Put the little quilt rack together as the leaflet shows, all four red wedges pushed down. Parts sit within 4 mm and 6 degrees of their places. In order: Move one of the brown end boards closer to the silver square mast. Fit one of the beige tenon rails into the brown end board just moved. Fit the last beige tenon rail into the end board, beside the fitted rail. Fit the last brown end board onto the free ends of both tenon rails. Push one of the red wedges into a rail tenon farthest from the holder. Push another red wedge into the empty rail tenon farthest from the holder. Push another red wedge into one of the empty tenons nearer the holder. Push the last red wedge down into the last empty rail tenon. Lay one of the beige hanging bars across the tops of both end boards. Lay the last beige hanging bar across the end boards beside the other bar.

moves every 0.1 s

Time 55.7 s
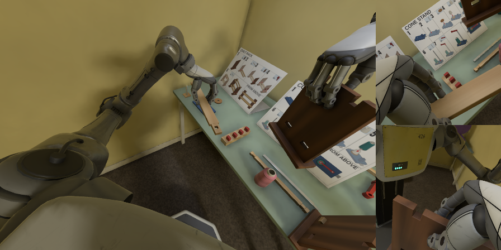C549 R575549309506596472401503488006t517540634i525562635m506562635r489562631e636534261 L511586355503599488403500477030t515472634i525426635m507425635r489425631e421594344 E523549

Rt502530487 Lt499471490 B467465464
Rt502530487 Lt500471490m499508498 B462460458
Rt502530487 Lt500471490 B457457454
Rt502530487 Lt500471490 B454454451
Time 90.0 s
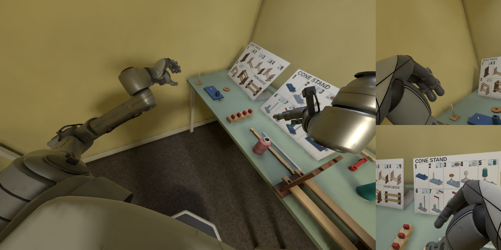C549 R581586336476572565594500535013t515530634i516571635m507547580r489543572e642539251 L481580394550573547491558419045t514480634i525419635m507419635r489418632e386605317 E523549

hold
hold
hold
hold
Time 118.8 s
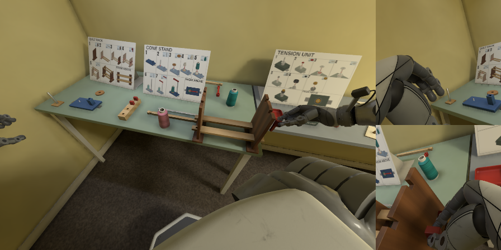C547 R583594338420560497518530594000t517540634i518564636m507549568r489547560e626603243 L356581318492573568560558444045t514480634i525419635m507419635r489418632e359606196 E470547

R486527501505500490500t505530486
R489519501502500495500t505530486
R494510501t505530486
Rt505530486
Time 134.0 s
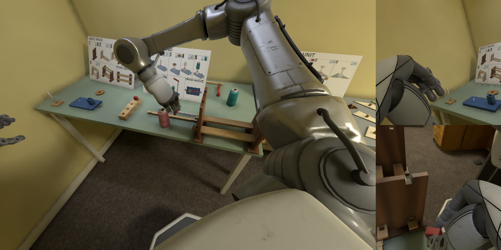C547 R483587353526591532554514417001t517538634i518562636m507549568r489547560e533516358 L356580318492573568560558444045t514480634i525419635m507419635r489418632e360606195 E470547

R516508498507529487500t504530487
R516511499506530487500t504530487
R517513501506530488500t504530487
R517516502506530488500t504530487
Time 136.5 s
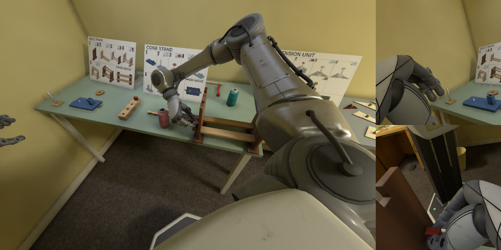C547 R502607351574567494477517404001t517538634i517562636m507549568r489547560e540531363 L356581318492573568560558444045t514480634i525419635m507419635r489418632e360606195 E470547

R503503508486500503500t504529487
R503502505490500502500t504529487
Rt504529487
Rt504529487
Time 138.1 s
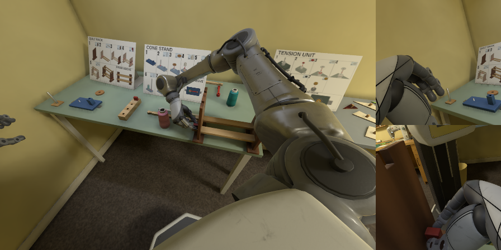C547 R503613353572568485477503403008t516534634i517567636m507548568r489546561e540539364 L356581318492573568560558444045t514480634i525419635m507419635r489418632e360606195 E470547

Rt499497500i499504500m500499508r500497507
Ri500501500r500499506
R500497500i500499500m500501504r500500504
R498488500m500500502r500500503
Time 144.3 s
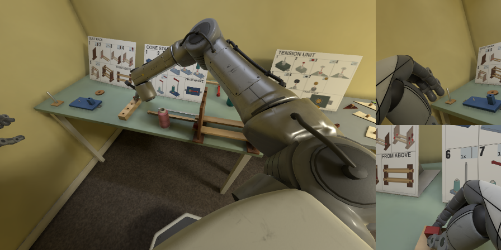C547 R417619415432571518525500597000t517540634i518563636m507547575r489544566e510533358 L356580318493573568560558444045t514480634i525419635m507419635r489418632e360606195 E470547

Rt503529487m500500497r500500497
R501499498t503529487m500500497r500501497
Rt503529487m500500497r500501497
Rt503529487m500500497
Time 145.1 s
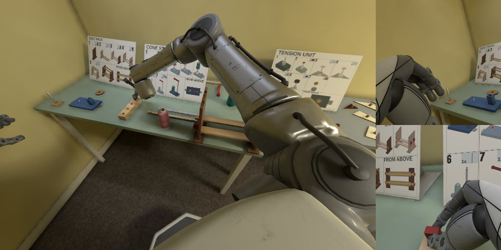C547 R417616415431571518525500597000t517540634i518563636m507548568r489546561e511530357 L356581317493573568560558444045t514480634i525419635m507419635r489418632e360606195 E470547

R505472496500507502500t503529487e500483496
R511476492499514504500t503529487e499483495
R521480487498523507500t503529487e500485496
R532484481498529508500t503529487
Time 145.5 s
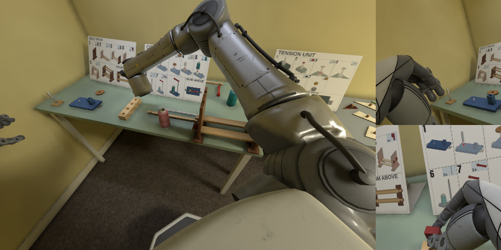C547 R423605412433566534548504588000t517540634i518563636m507549568r489546560e512523356 L356581318493573568560558444045t514480634i525419635m507419635r489418632e360606195 E470547

R540486478498531508500t503529487
R544490477497532507500t503529487
R545491478496532506500t503529487
R544493480496532505500t503529487
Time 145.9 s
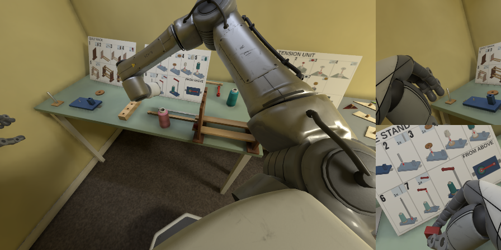C547 R441600403447562558580514558000t517540634i518563636m507549568r489546560e514518355 L356581318493573568560558444045t514480634i525419635m507419635r489418632e360606195 E470547

R542493481496533504500t503529487e497498498
R541494482496533503500t503529487e496501499
R540494483497533503500t504529487e498502500
R539495485497534503500t504529487
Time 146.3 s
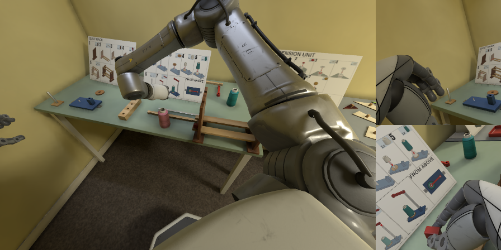C547 R457598398471563573596520521000t517540634i518563636m507549568r489546560e515516355 L356580318493573568560558444045t514480634i525419635m507419635r489418632e360606195 E470547

R537496486497534503500t504529487
R534497486496533502500t504529487
R534497485496533501500t504529487e499505502
R533497485497534501500t504529487e497500499
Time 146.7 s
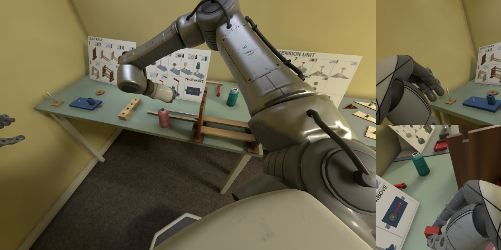C547 R474596391509566574592523468000t517540634i518563636m507549568r489546560e516518356 L356581318492573568560558444045t514480634i525419635m507419635r489418632e360606195 E470547

R531498486498534501500t504529487e496497498
R529500486498534501500t504529487e500503501
R528500485498533500500t504529487
R527502485499533500500t504529487
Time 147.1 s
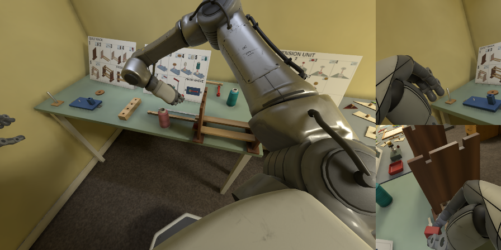C547 R487596384541568561567523429000t517540634i518563636m507549568r489546560e518518356 L356581318493573568560558444045t514480634i525419635m507419635r489418632e360606195 E470547

R526502485499533500500t504529487e510507505
R525504484500534500500t504529487e511505504
R523504484500534500500t504529487
R521506485500533500500t504529487
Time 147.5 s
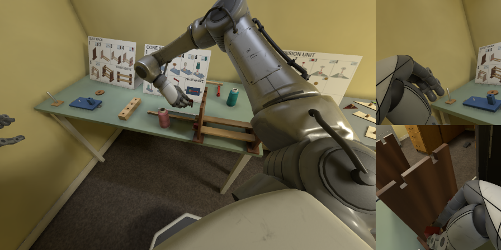C547 R496597377563568538532523408000t517540634i518563636m507549568r489546560e524520358 L356580318493573568560558444045t514480634i525419635m507419635r489418632e360606195 E470547

R519507487501533500500t504529487
R516507489502532500500t504529487
R513507492502529500500t504529487
R511508495501522500500t504529487
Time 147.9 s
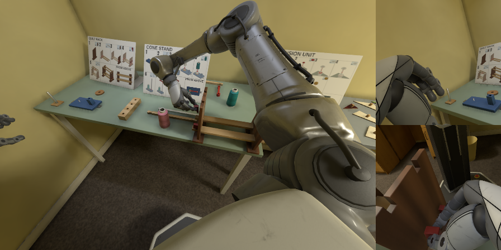C547 R503601371574567506484525404000t517540634i518563636m507549568r489546560e534525361 L356580318493573568560558444045t514480634i525419635m507419635r489418632e360606195 E470547

R510511497500512500500t504529487
R507510498t504529487
R504505498t504529487
Rt504529487
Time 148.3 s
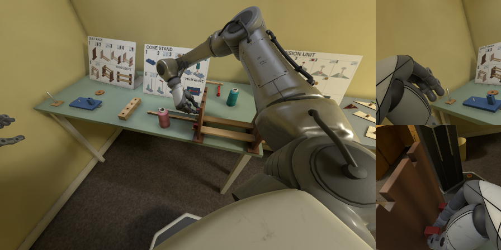C547 R506604370574567501478525406000t517540634i518563636m507549568r489546560e538527362 L356580318492573568560558444045t514480634i525419635m507419635r489418632e360606195 E470547

R501499499t504529487
Rt504529487
Rt504529487
Rt504529487
R500500500t504529487
Rt505529487
Rt505529487
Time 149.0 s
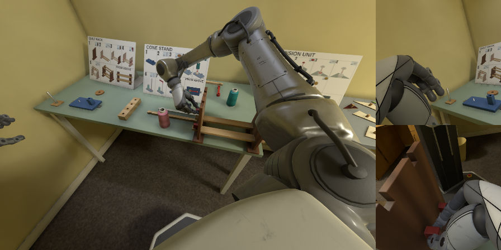C547 R505604370574567501478525406000t517540634i518563636m507549568r489546560e538528362 L356580318492573568560558444045t514480634i525419635m507419635r489418632e360606195 E470547

Rt505529487
Rt505529487
R501500499501500500500
R502501500502502500500
R503503500503503501500
R503505500
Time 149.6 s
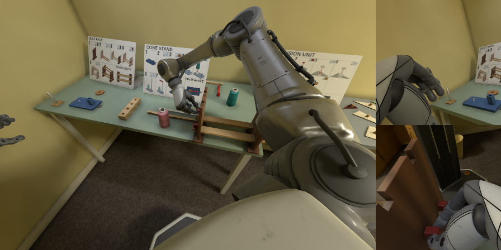C547 R506605370574568501476528407000t517540634i518563636m507549568r489546560e539527362 L356580318492573568560558444045t514480634i525419635m507419635r489418632e360606195 E470547

R502505500501501501500
R501503499
R500501497
R500500496
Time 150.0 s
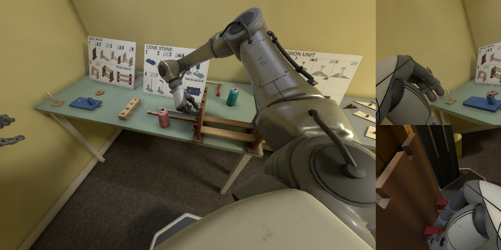C547 R506607370573568501475528407000t517540634i518563636m507549568r489546560e539528362 L356580318492573568560558444045t514480634i525419635m507419635r489418632e360606195 E470547

R500500497499500500500
R501500500496500501500
R502501503493500502500
R503502506488500503500
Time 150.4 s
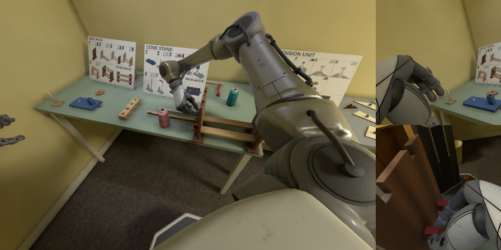C547 R506607371572569496475520405000t517540634i518563636m507549568r489546560e539530362 L356580318492573568560558444045t514480634i525419635m507419635r489418632e360606195 E470547

R502503507486500503500
R502503505490500502500
hold
hold
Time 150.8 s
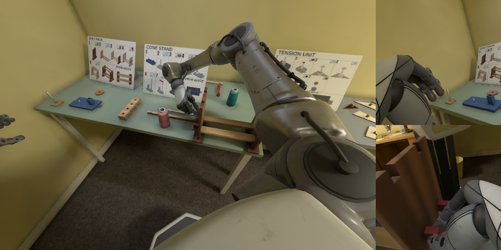C547 R506608372570570487474508404000t517540634i518563636m507549568r489546560e538536363 L356580318492573568560558444045t514480634i525419635m507419635r489418632e360606195 E470547

hold
R502503499
R503508500t504522491i504475489
R503511500t501508498i501491497
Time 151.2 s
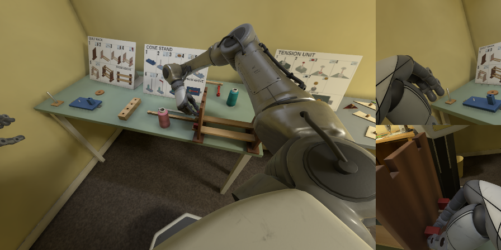C547 R507610372571570487474508404000t517539634i517563636m507549568r489546560e538536363 L356580318492573568560558444045t514480634i525419635m507419635r489418632e360606195 E470547

R501510500t500499500i501500500
R501506499i501501500
hold
R501500499t500500499i500501500
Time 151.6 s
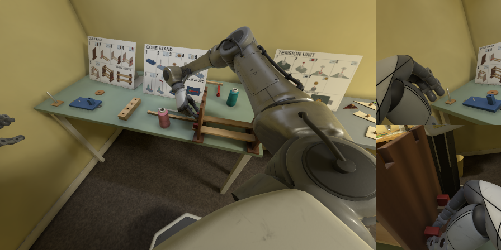C547 R507613372571570487474508404004t516537634i518565636m507549568r489546560e537538364 L356580318492573568560558444045t514480634i525419635m507419635r489418632e360606195 E470547

Rt500498500i500503500
Rt499494500i499506500m500499503r500499503
Rt499494500m500500505r500499506
Ri499503500m500499508r500499506
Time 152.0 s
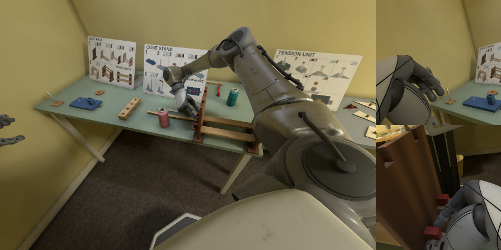C547 R507613372571570487474508404011t516532634i517570636m507548570r489545563e537538364 L356580318492573568560558444045t514480634i525419635m507419635r489418632e360606195 E470547

Rt500499500r500499506
Rm500501504r500499505
R500499497m500500502r500499504
R500499494m500500502
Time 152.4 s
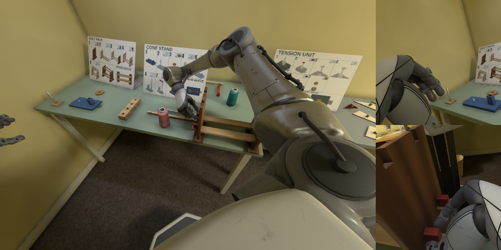C547 R507613371571570487474509404012t515531634i517571636m507548577r489544570e537538364 L356580318492573568560558444045t514480634i525419635m507419635r489418632e360606195 E470547

R499499493m500500502
R500499494m500500502
Rm500500502
R501499499
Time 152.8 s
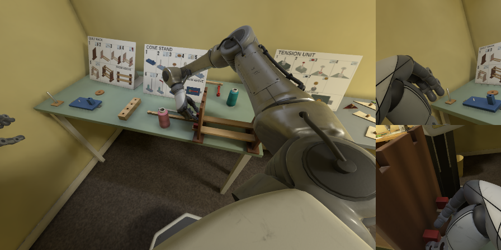C547 R507613370571570488474509404013t515530634i517571636m507547579r489544571e538538364 L356580318492573568560558444045t514480634i525419635m507419635r489418632e360606195 E470547

R501499502
R502499504
R502500503
hold
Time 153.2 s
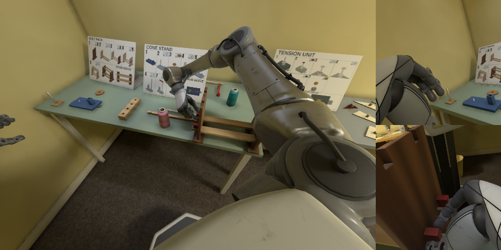C547 R507613371571570487474508404012t515531634i517571636m507547580r489544571e538538364 L356580318492573568560558444045t514480634i525419635m507419635r489418632e360606195 E470547

hold
hold
R492491502e488497499
R484483504
R479479504
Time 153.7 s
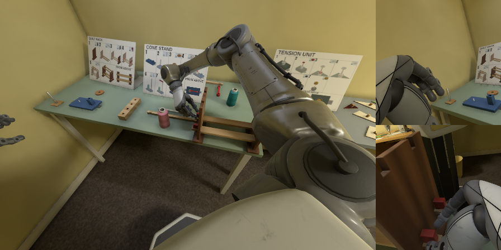C547 R504611372570570487474508404012t515531634i517571636m507547580r489544571e534536363 L356580318492573568560558444045t514480634i525419635m507419635r489418632e360606195 E470547

R479480504
R482482504
R486485503
R493491502
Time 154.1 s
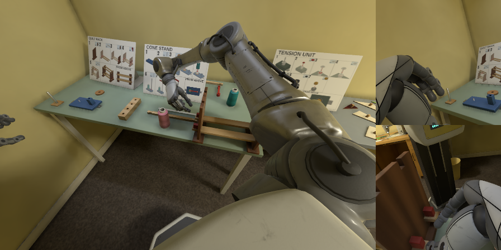C547 R496602374570570487474508404012t515531634i517571636m507547580r489544571e528535362 L356580318492573568560558444045t514480634i525419635m507419635r489418632e360606195 E470547

R498497500
hold
R501499499
hold
R501495499e497498500 L501495499e500496502
